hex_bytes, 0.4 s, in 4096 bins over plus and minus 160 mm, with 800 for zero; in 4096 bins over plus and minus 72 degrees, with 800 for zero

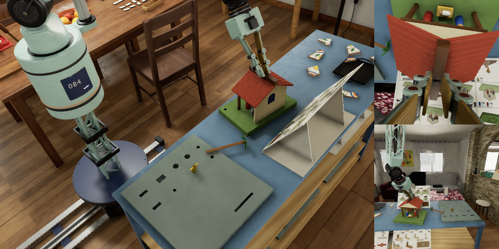R 217 827 1069, 32 82 -48, 83 0 56, 17. Camera 1064, -8 72 69, 99 11 0

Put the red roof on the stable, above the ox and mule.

83D801850800800800FFD
